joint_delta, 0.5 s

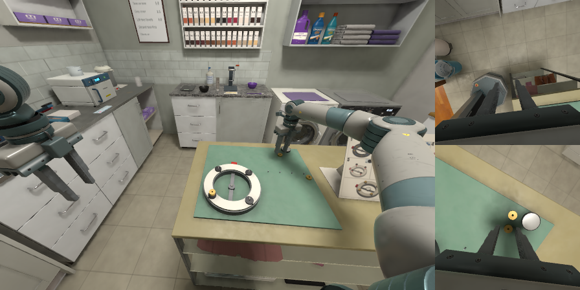R joints 92 55 -100 66 -85 82 10, 678 -544 890, 0 0 -100, 2 -100 0, 44. L joints 116 55 -95 123 -69 95 -41, 472 272 1091, 0 0 -100, 94 -34 0, 44. Torso joints 677. Base. Camera 140 -23 1417, 78 -21 -60, -26 -97 0

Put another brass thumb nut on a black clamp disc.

R491501500500498491499500 B500500500
